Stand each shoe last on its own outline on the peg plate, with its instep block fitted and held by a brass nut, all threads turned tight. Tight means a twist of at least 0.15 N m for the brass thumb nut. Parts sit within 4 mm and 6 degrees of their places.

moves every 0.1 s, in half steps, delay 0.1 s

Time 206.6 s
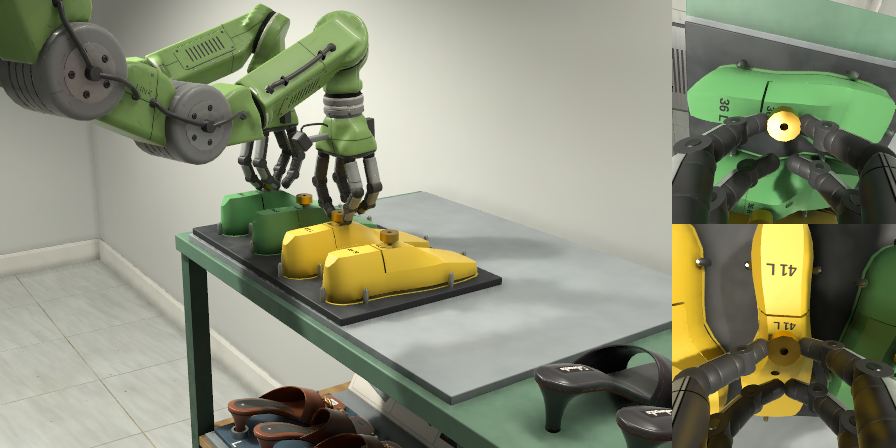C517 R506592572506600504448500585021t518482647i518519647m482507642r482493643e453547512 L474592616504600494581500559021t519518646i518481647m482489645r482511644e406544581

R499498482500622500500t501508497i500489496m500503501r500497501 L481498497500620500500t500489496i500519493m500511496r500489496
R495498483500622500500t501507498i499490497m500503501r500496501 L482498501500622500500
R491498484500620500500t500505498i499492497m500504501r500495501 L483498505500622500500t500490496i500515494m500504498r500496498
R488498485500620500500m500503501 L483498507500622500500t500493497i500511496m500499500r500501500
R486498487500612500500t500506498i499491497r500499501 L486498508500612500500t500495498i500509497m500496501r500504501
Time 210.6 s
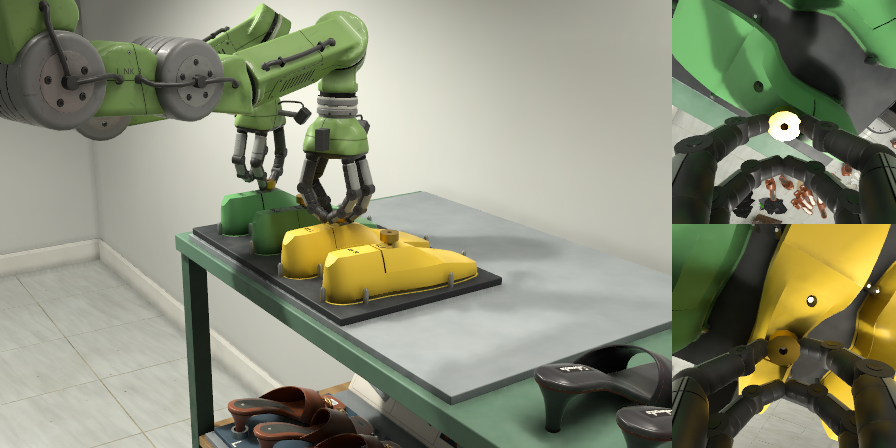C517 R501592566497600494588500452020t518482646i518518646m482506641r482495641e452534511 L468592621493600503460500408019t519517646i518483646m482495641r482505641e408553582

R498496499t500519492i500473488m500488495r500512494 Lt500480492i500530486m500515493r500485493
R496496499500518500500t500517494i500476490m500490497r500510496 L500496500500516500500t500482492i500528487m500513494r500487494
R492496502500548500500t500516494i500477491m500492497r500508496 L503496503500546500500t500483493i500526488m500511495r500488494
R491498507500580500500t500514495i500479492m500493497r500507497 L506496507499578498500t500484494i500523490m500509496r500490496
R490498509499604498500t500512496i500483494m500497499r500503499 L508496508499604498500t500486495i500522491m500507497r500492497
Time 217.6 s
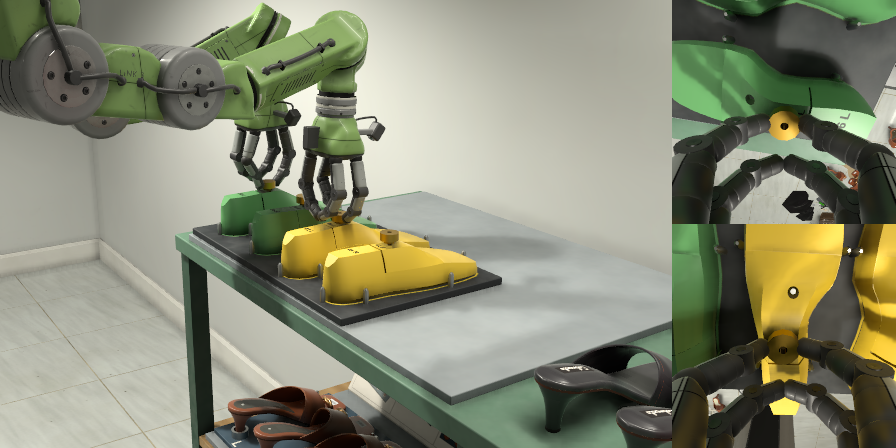C517 R499592567494600496552500415019t519482646i518517646m482505641r482495641e452537511 L469592623496600506419500441020t518518647i518482647m482493643r482507643e408553582

R498498515500622500500t500517493i500475489m500489495r500511495 L515498500500620500500r500504502
R502498514500622500500t500516494i500477490m500491496r500509496 L516498498499620498500i500507498m500498500r500501500
R506498513499622498500t500514495i500479492m500493497r500507497 L515498494499622498500t500491497i500511496m500503498r500496498
R507498511499620498500t500513496i500481493m500495498r500505498 L514498490502622499500t500489496i500514495m500507497r500493497
R511500509500620500500t500512495i500483493m500496498r500504498 L511498487502620499500t500488496i500516494m500508497r500492497
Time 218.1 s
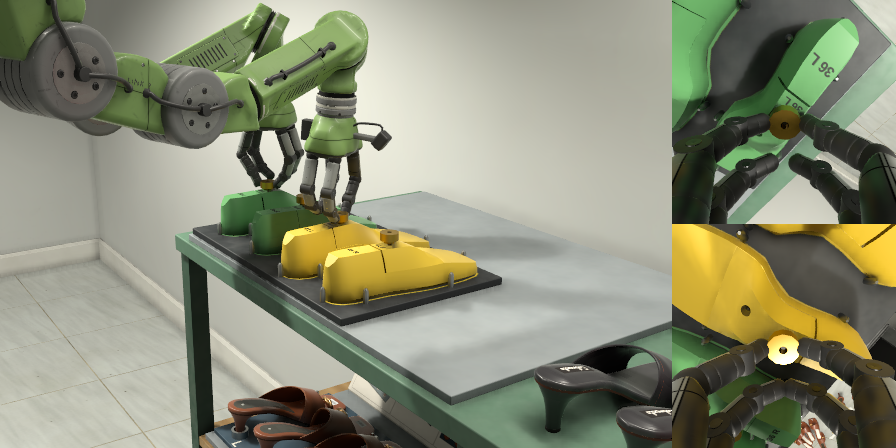C517 R499592572494600503446500416020t518482646i518518646m482506642r482494642e453543512 L474592623503600506412500547021t519518647i518482647m482489644r482511644e408551582

R514500506500622500500t500511496i500485494m500498499r500502499 L508498483500620500500
R515500502500622500500t500509497i500488496m500501500r500499500 L505498482500620500500i500515495m500503499r500497499
R516498498500622500500t500508497i500489496 L501498481500620500500t500491497i500513496m500500501r500499500
R515500494500620500500r500499500 L497498480500620500500t500492497i500511497m500498501r500502501
R514500490500620500500i500488496 L495498481500622500500t500494498i500509497m500497501r500503501
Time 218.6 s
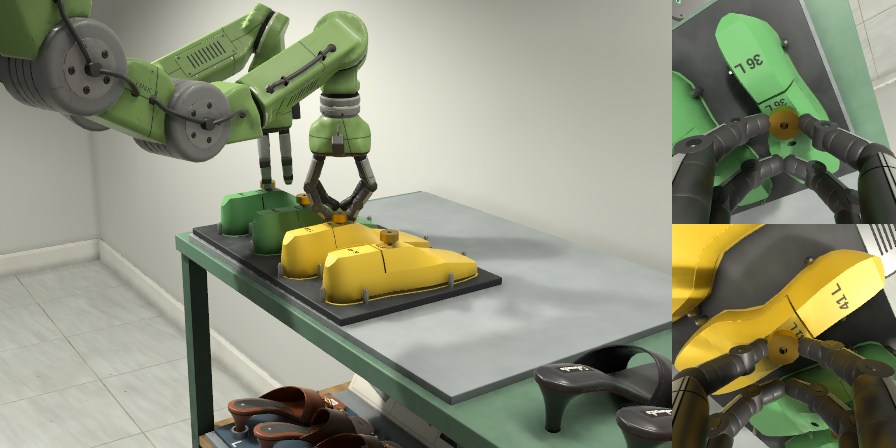C517 R503592574501600506401500512020t518482647i518518646m482508643r482493643e453547513 L476592619507600500504500600020t519518647i518482647m482493643r482507643e407549581

R511500487500622500500t500510496i500485495m500498499r500502499 L491498484500622500500i500507498m500496502r500505502
R508500485500622500500t500511496i500483494m500496499r500505498 L488498485500620500500t499496499i500506498m500495502r500505502
R506498484500622500500t500512496i500482493m500495498 L484498488500620500500m500497501
R503498481500620500500m500495498r500505498 L483500490500622500500i500507498
R499500480500620500500i500483494m500496499 L482500495500622500500t500495498
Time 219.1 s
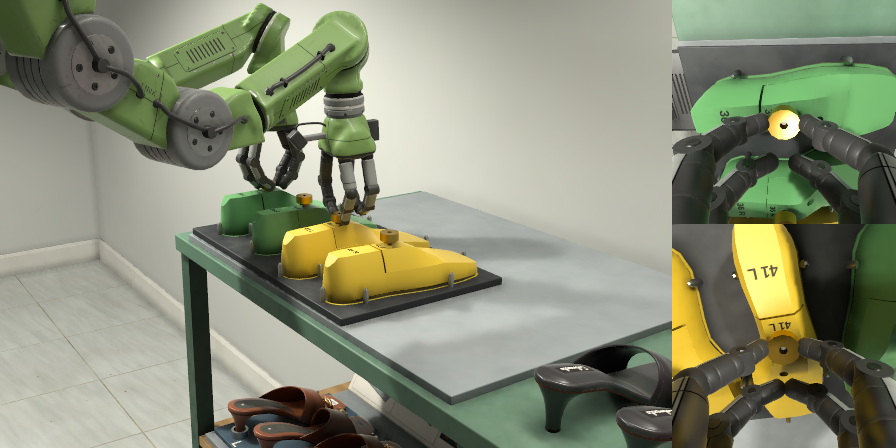C517 R507592571506600502468500595020t518482646i518518646m482507642r482494642e454549513 L473592616503600494591500540021t518518647i518481647m482488645r482512645e407545580

R495500481500622500500t501511496i500485494m500498499r500503499 L481498499500622500500i500508498m500501500r500499500
R491498482498622501500t501509497i500486495m500499500r500501500 L482498503500622500500t500494498r500499499
R489498484498620501500t500508497i500487496m500501500r500499500 L483500507500622500500t500493498i500511497m500503499r500497499
R486500487500610500500t500507497i500488496r500499500 L486498508500610500500r500497499
R487500491500594500500t500507498i500489497m500502501r500499501 L490498509500594500500i500510497
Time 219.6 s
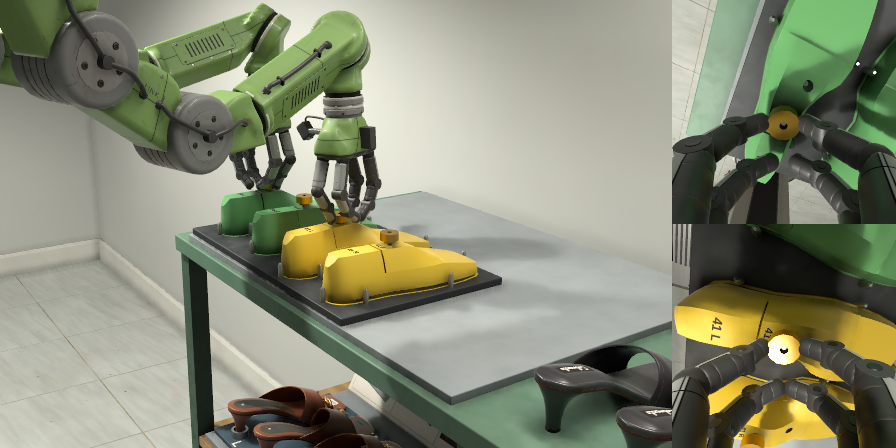C517 R506592566504600495571500570020t518482647i518519646m482507643r482493643e454550513 L469592616495600495576500435021t518518647i518481647m482489645r482512645e406540580

R490500492500566500500t500504499i500494498m500501500 L493500506500568500500t500497499i500505499m500500499r500500499
R493498496500538500500t501500500i500499500m500499500r500501500e502502501 L497500503500538500500t500499500i500499500m500499501r500502500e502480501
R498500499500502500500t500499500i500501500m500500499r500500499 L499498498500500500500t500501500i500499500m500497501r500503501
R504500501500462500500t500498500i500501500m500501500r500499499 L500498494500462500500t500501500i500498500m500497501r500504501
R509500502500428500500t500498500i500502500m500503500r500497500 L504500491500426500500t500502500i500498500m500496501r500504501
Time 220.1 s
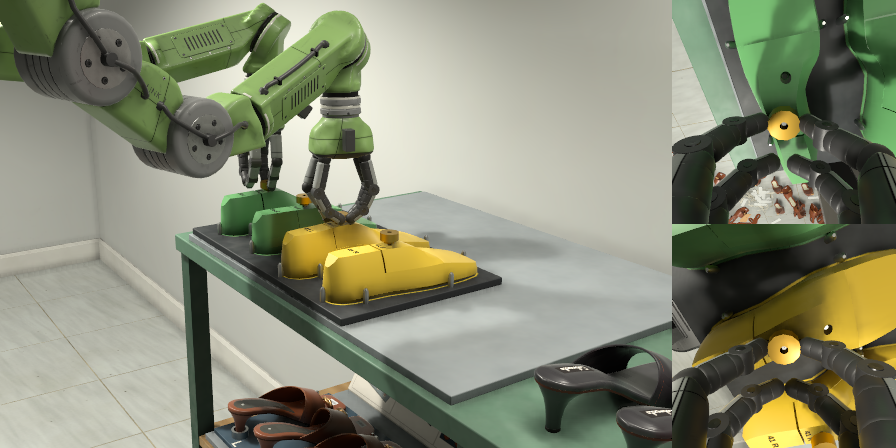C517 R504592565502600494596500527023t519481647i518520647m482508643r482492643e454551513 L468592618494600498536500407023t519519647i518480647m482489645r482511644e405535580

R510498506500404500500t500497500i500503500m500503501r500496501 L507500488500402500500t500503499i500497499m500496500r500504500
R509496510500392500500t500497500i500504500m500510502r500490502 L511498489500390500500t500505500i500497500m500492501r500507501
R507498511500390500500m500511503r500489503 L514498492500386500500t500504499i500498500m500492501r500507501
R503498512502390499500i500501500m500510503r500490503 L513498494500384500500t500502500m500493501r500507501
R501498512502388499500m500506502r500493502 L513498496500386500500r500504501
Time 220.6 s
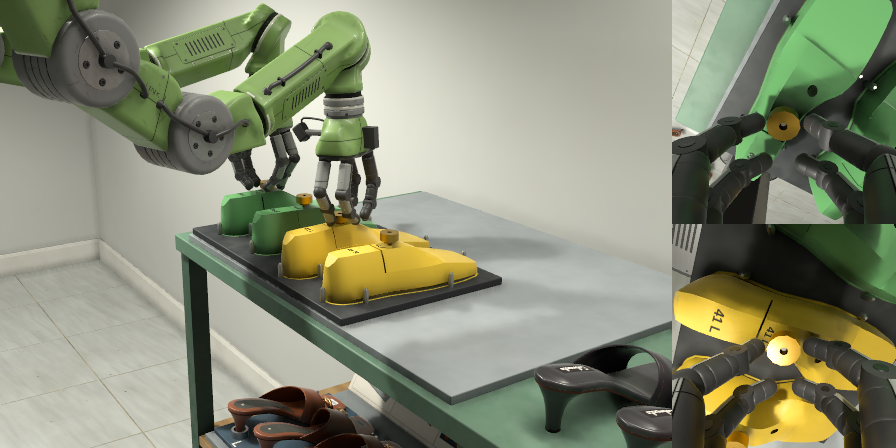C517 R507592568505600497543500590031t518477647i518524647m482516644r482484645e454550513 L470592615497600493595500468032t519524647i518476647m482481646r482519645e406540580

R499496513500388500500m500504501 L515498500500386500500t500499500m500497501r500503501
R495498514500390500500 L513500503500386500500
R491498513502390499500 L512498507500384500500
R489498511502388499500 L509498510500384500500
R486498508500388500500 L506498513500386500500
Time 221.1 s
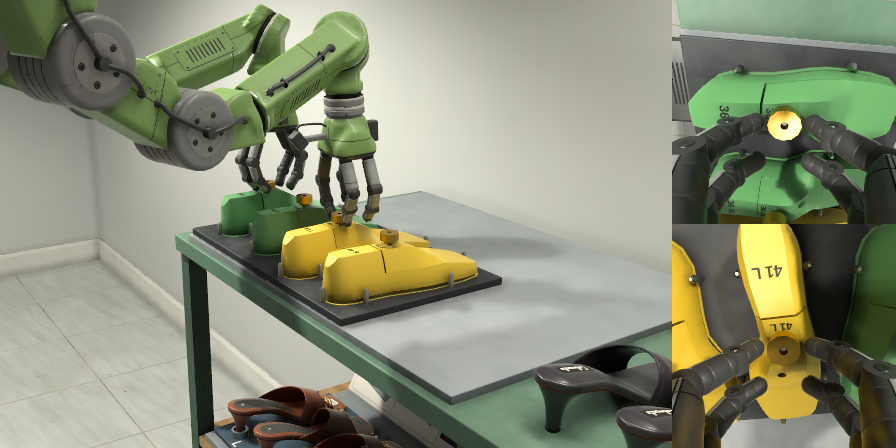C517 R506592572505600504444500583031t518477647i518524647m482523646r482477646e454549513 L475592616504600494574501567031t519524647i518476647m482477647r482523647e407546581

R485498506500388500500 L504500513500386500500
R484498502500390500500 L502498514502386499500
R483498498502390499500 L497498513502386499500
R482500495502388499500 L493498512500386500500
R483500492500388500500 L489498511500384500500
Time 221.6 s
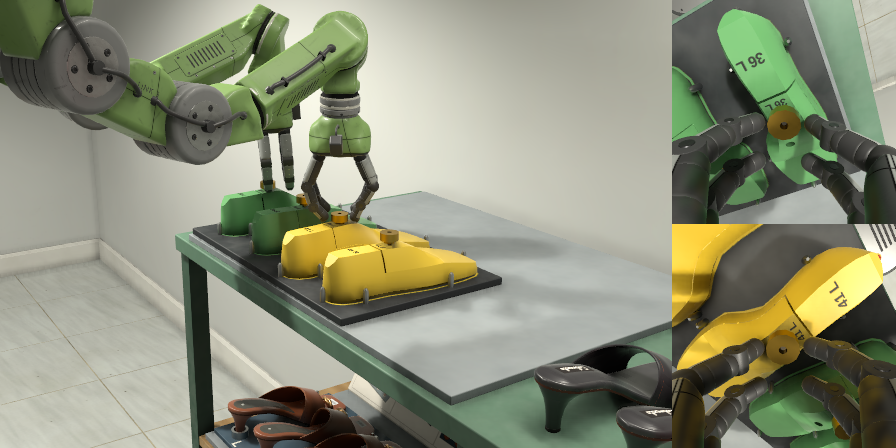C517 R502592574499600507400500495031t518477647i518524647m482523646r482477646e453547513 L476592621507600502478500598031t519524647i518476647m482477647r482523647e407550581

R485498492500390500500 L488498510500384500500
R487498489500390500500 L488498508500386500500
R490498486500388500500 L485500504500386500500
R491498484500388500500 L482498503500386500500
R495498483500390500500 L481498499500386500500
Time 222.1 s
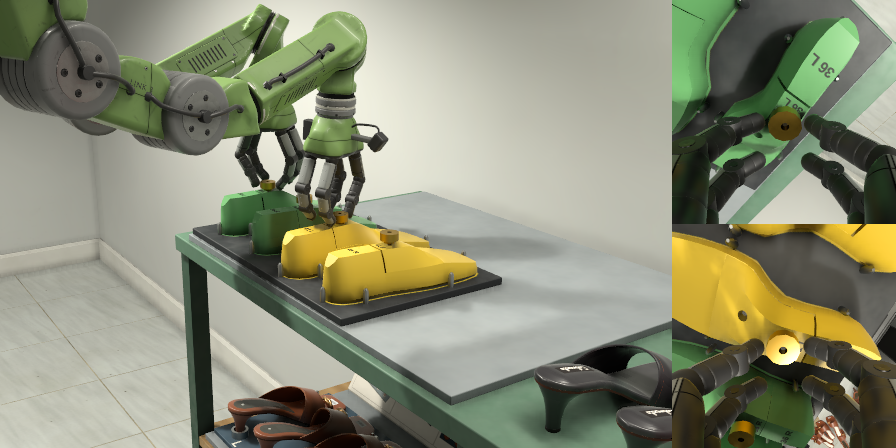C517 R499593572494600503453500411031t518477647i518524647m482523646r482477646e453544512 L473592624502600507404500528031t519524647i518476647m482477647r482523647e408552581

R497500480500388500500 L482498495500386500500
R502498483500398500500 L485500492500396500500
R503498487500414500500 L490498492500412500500
R502498491500440500500 L492498494500440500500
R500498494500472500500 L495498497500472500500
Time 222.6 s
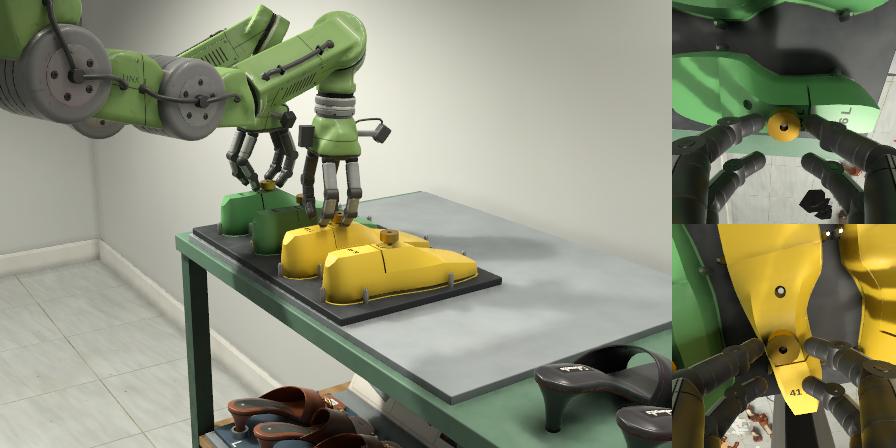C517 R499592568494600497545500410031t518477647i518524647m482523646r482477646e452539511 L469593623496600505423500436031t519524647i518476647m482477647r482523647e408553581

hold
hold
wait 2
L499498496
R498500499
hold
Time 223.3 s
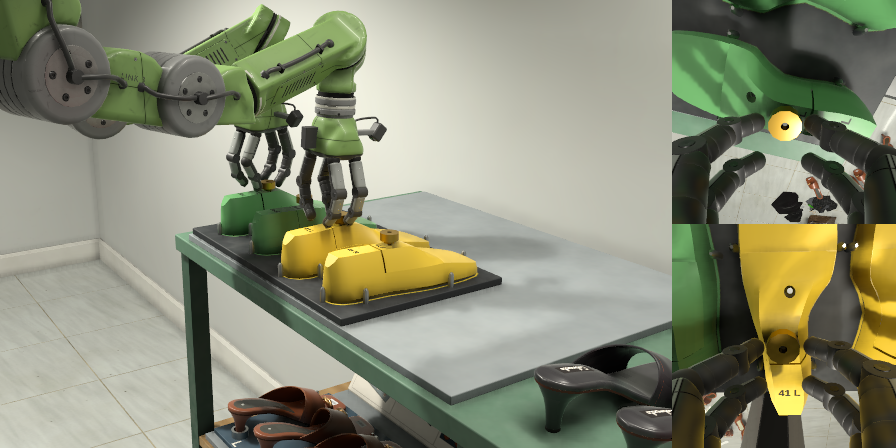C517 R499592567495600496555500417031t518477647i518524647m482523646r482477646e452539511 L468593623495600505431500427031t519524647i518476647m482477647r482523647e408553581

R499500498
hold
hold
R498498499500504500500 L498500499500498500500
R498498499500508500500t500503500i500497500m500498500r500502500 Lt500497500i500504500m500503500r500497500
Rt500506500i500494500m500495500r500505500 Lt500495500i500506500m500506500r500495500
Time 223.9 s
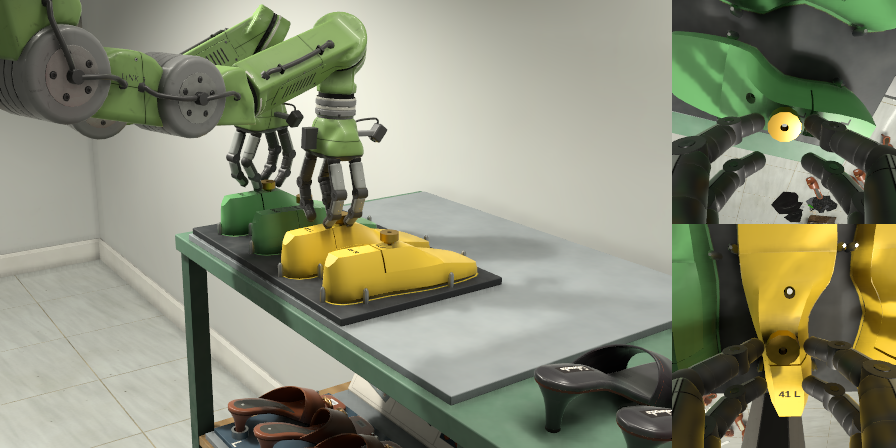C517 R499593567495600496554500416031t518477647i518524647m482523646r482477646e452539511 L468593622495600505432500427031t519524647i518476647m482477647r482523647e408553581

hold
Rt500504500i500495500m500495500r500505500 Li500502500m500502500r500498500
Rt500506498i500492497m500493498r500507498 Lt500487495i500520492m500518492r500482493
Rt500516493i500478490m500480491r500520491 Lt500475488i500537480m500534481r500466482
Rt500525487i500466481m500470483r500530483 Lt500467481i500546469m500541472r500459472
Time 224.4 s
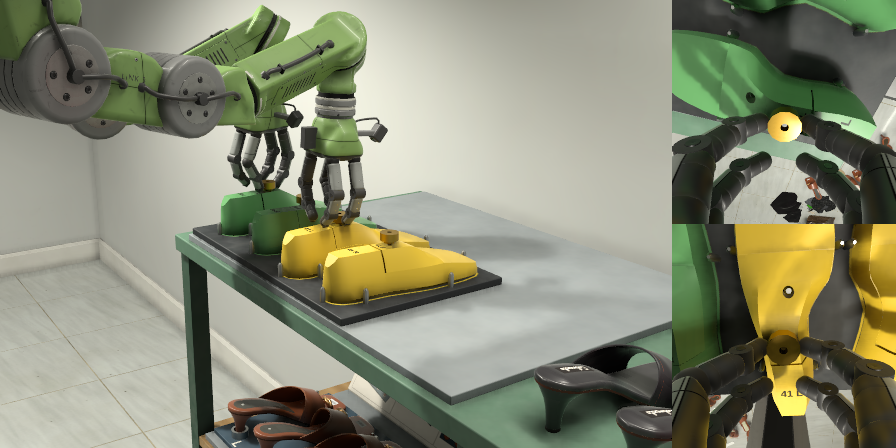C517 R499593567495600496552500415022t518481647i518519647m482517646r482483646e452539511 L468593622495600505432500427023t519519647i518481647m482485646r482516646e408553581

R498498499500502500500t500534480i500455470m500464474r500536474 Lt500467481i500546468m500530478r500469478
Rt500534479i500455469m500470478r500530478 L498496499500502500500t500466480i500547467m500532477r500468477
R499496496500504500500t500535479i500453468m500469478r500531478 L498496499500504500500t500472485i500541475m500526484r500474484
R499496498500510500500 L496500499500510500500t499476488i500536479m500524485r500475485
R497496503500534500500 L498498501500534500500t499473486i500540475m500528482r500471481
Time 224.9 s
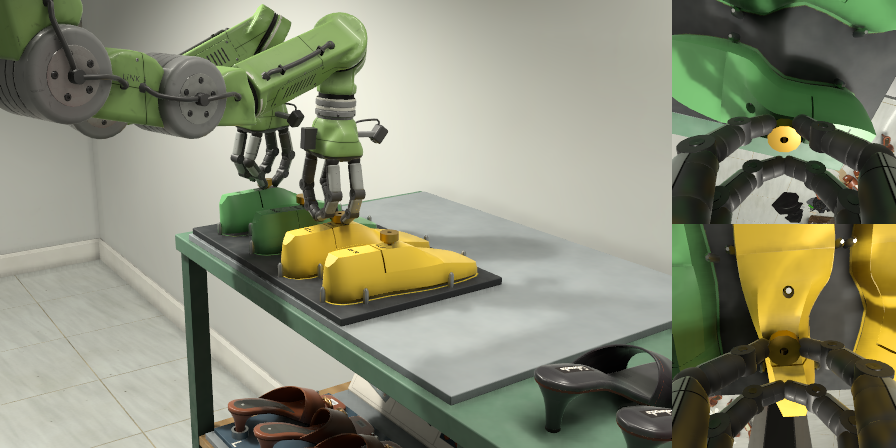C517 R499593567494600496551500414018t518484646i518517646m482505640r482495640e452539511 L469593622495600505431500428012t519514644i518486644m482496641r482505641e408553581

R495496505501562498500 L503500503501562502500t499470483i500544470m500532477r500467476
R496496509501590498500 L507500504502590501500t500470482i500543470
R497496513500608500500 L512500505502608499500i500542471
R502496516500616500500 L513500503500616500500t500476485i500530478m500532476r500467476
R504496515500618500500 L517500502500620500500m500531477
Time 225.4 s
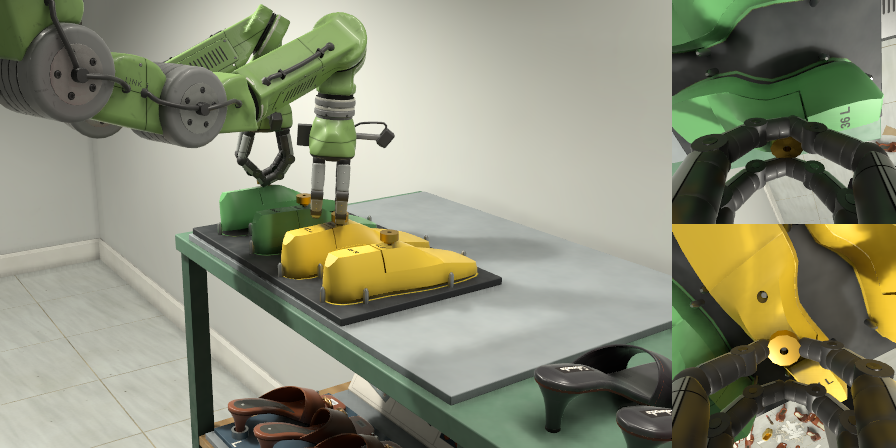C517 R498593570493600501490500400018t518484646i518517646m482505640r482495640e452542512 L471592623499600507402500482000t519506641i518500639m482498640r482505641e408552581

R508498514500620500500 L520502499500620500500t499509505i500489507m500491506r500507505
R511498511500620500500 L516502498500620500500t499505505i500488507m500494506r500504505
R513496509499620498500 L512504497501620498500m500496505r500502504
R514498506498620501500 L510506499501620498500t498502503m500500502r500498501
R514500505498616501500 L508508500502618499500t497503504m500504501r500496501
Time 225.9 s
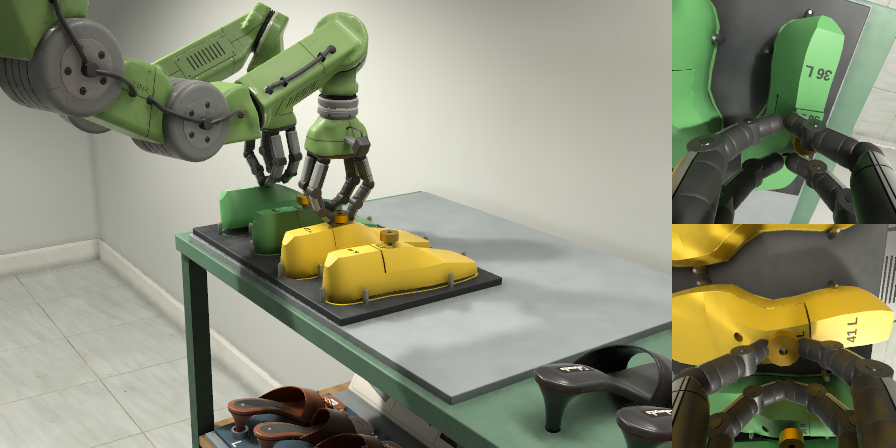C517 R501592573498600507407500463018t518483646i518517646m482505640r482495640e453547512 L475592620505600504438500578000t521504643i518490646m482492646r482509646e407551581

R507500502498574501500 L503508503500576500500t498504505r500495500
R501498502 L497508505499530498500i500504499m500503499r500497499
R498496499499504498500 Lt499495498i500526488m500523487r500477487
Lt499484489i500543472m500540471r500461471
Lt500477482i500550461m500546460r500454460
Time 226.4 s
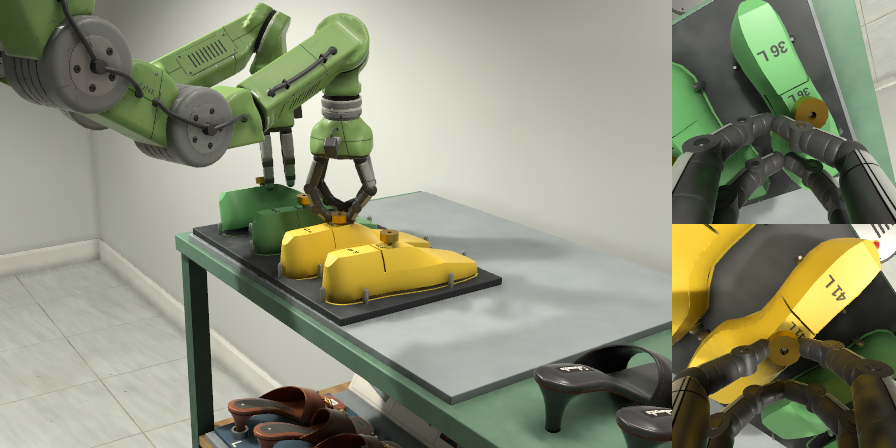C517 R504593574501600506402500518018t518484646i518517646m482505640r482495640e454548513 L477592620507600501488500599000t519497642i518487647m482495647r482506647e408549581

R498498499500500500500 L498498499500500500500t500479483i500548462m500544461r500456461
Lt500481484i500547462m500543461
L498496499t500482484i500546463m500542461r500457462
Lt500483484i500545463m500541461r500458462
Lt500483484i500544463r500459462
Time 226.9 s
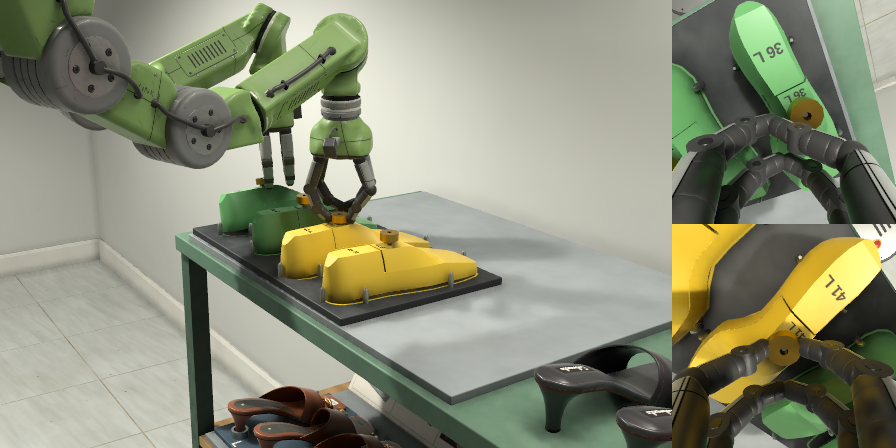C517 R504593574501600507402500518018t518484646i518517646m482505640r482495640e453548512 L476592620507600501488500599000t518495640i518489647m482496646r482505646e408549581

R498498499500510500500t500533482i500455471m500471481r500529481 L498498499t500487488i500539470m500536468r500463468
R501498496500536500500t500530484i500458474m500474484r500526484 L499498498t500492493i500531480m500529478r500471478
R507496494500566500500t500529485i500460476m500476485r500524485 L501498496t500498497i500522488m500521486r500480486
R510498491499594498500t501528486i500462478m500477486r500523486 L502498493t500517506i500495503m500493502r500507502
R509496487499612498500t501527487i499463479m500478487r500522487 L502498491t500517506i500496504
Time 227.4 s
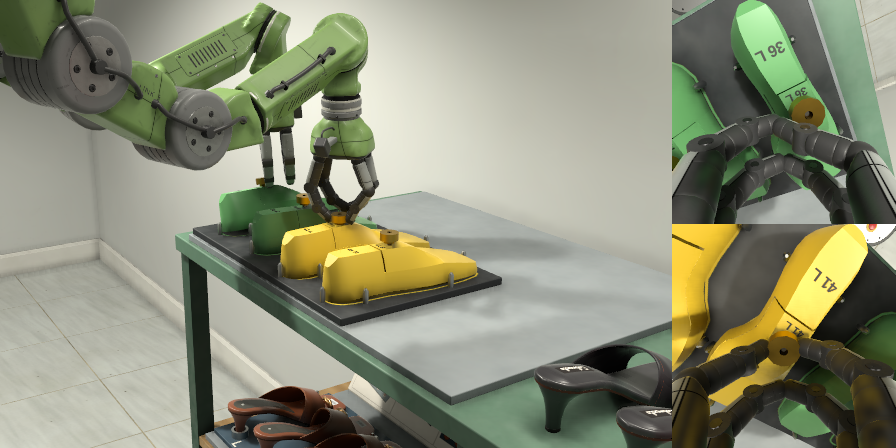C517 R505593573503600506409500542018t518483646i518517646m482505641r482495641e453549512 L477592619507600501488500599000t518498638i518491645m482496644r482505644e408549581

R508496483500618500500t501526487i499463480m500479488r500521488 L503500489t500516505m500493502r500508502
R505498482500618500500i499464480 L503502489t500512504i500501501r500504501
R501498481498618501500i499464480 L503502489t500509504i500504500m500499501
R497498482498614501500 L502500491t500507503i500505499
R496498485500600500500t500525488i499464481m500480488r500520488 L502498491t500503500i500512494m500506496r500495497
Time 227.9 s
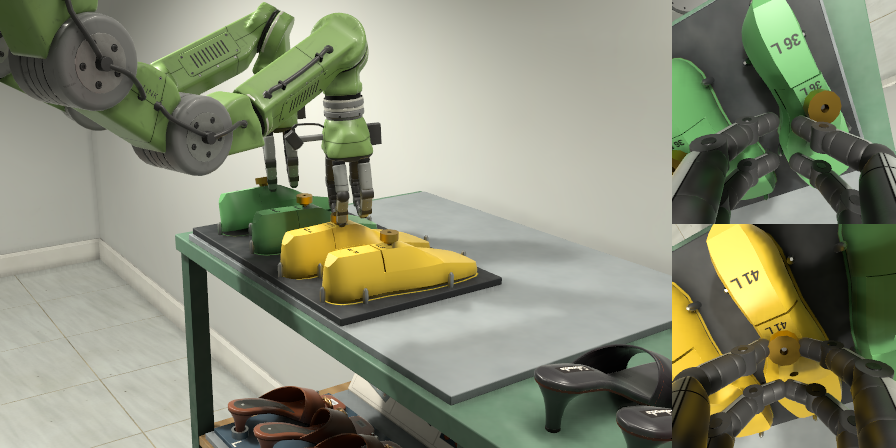C517 R507593569507600500492500600018t518483646i518518646m482505641r482495641e453550513 L478591617507600501488500599009t518514643i518489649m482489646r482513646e408549580

R494498487500584500500 L502496491t500491495i500526485m500521488r500479489
R493498489500570500500i499465481m500480489 L502490493t500480490i500534475m500532479r500468480
R495498491500558500500i499465481r500520489 L499484496t500483492i500526480m500526483r500474483
R496498493500546500500i499465481 L498480501t500493497i500509492m500511492r500488492
R496498493498534501500t502525488i499465482 L495480505500492500500t500508502i500484503m500488502r500510502
